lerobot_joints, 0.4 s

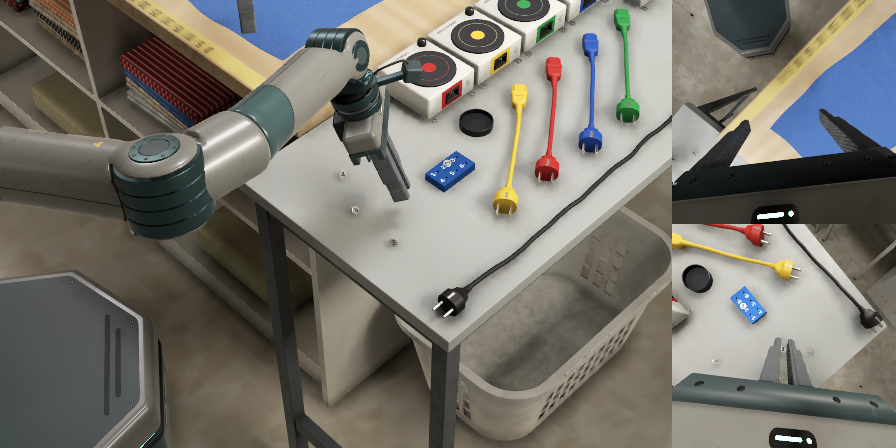R joints 104 36 -107 91 -96 75 69, 740 -236 53, 31 -8 -95, -22 -98 1, 11. L joints 101 37 -85 110 103 -98 74, 550 162 129, 0 0 -100, 0 100 0, 128. Torso joints 594. Camera 546 -1374 1235, 6 67 -74, 99 -13 -4
{"right_j1.pos": 104.5, "right_j2.pos": 35.6, "right_j3.pos": -106.7, "right_j4.pos": 90.8, "right_j5.pos": -96.2, "right_j6.pos": 74.6, "right_j7.pos": 68.8, "right_grip.pos": 9, "left_j1.pos": 101.4, "left_j2.pos": 37.1, "left_j3.pos": -84.6, "left_j4.pos": 109.8, "left_j5.pos": 102.7, "left_j6.pos": -98.4, "left_j7.pos": 74.1, "left_grip.pos": 100, "t1.pos": 594.5}

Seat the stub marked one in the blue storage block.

{"right_j1.pos": 100.4, "right_j2.pos": 36.8, "right_j3.pos": -110.3, "right_j4.pos": 104.5, "right_j5.pos": -138.0, "right_j6.pos": 60.9, "right_j7.pos": 86.4, "right_grip.pos": 0, "left_j1.pos": 101.4, "left_j2.pos": 37.1, "left_j3.pos": -84.6, "left_j4.pos": 109.7, "left_j5.pos": 102.7, "left_j6.pos": -98.4, "left_j7.pos": 74.1, "left_grip.pos": 100, "t1.pos": 594.1}
